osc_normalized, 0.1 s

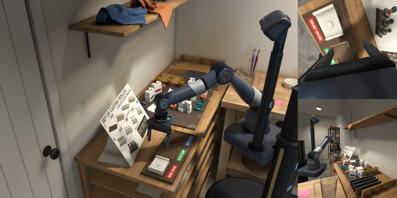R 216 614 105, -7 14 -99, 88 48 1, 94. Base. Camera -744 1324 1050, 72 -49 -50, -57 -82 -1

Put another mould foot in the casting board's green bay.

[0.148, -0.099, -0.005, -0.014, -0.009, -0.027, -0.72, 0.000, 0.000, 0.000]
